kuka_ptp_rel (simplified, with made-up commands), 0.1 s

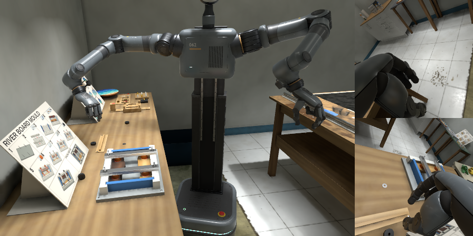R joints -27 90 10 92 131 -68 -88, 380 -519 146, 0 1 -100, 37 93 1, 14, tips 17 25 123, 25 67 125, 6 44 75, -13 40 67. L joints 95 101 -110 117 -119 76 -70, 461 418 216, 1 0 -100, -36 -93 0, 39, tips 17 -19 124, 26 -75 125, 6 -74 125, -13 -40 66. Torso joints 725. Base. Camera 1429 137 590, -91 -20 -36, -21 98 -2

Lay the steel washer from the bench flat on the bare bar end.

R: GRIP(31.2)
R: SET_thumb({thumb_x -0.1, thumb_y -10.1, thumb_z 1.0})
R: SET_index({index_x 1.0, index_y 11.1, index_z 1.0})
L: GRIP(39.3)
